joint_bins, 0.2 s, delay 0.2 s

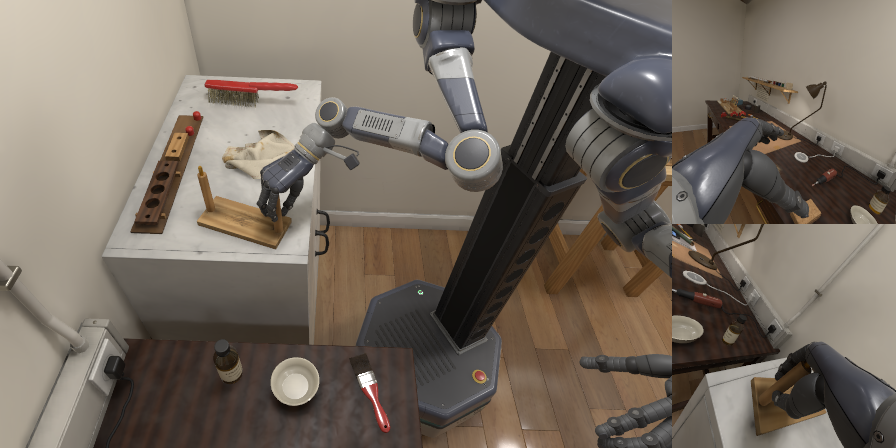R joints -69 63 117 116 1 -69 -86, 469 -156 74, 27 6 -96, 93 22 28, 12, tips 15 32 124, 23 59 125, 5 59 125, -10 43 56, -22 42 51. L joints -11 -40 92 116 109 -68 -9, 254 442 232, 71 -45 -54, -67 -66 -33, 96, tips 15 12 123, 21 -106 124, 4 -106 125, -13 -107 122, -28 -104 102. Torso joints 687. Base. Camera 657 467 779, -31 -58 -75, -90 43 4

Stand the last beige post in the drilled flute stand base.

128 128 128 128 128 128 128 53 128 125 128 128 131 128 128 132 127 128 128 128 128 128 128 128 128 128 128 128 128 128 255 128 128 128 128 128 128 128 128 128 128 128 128 128 128 128 128 128 128 128
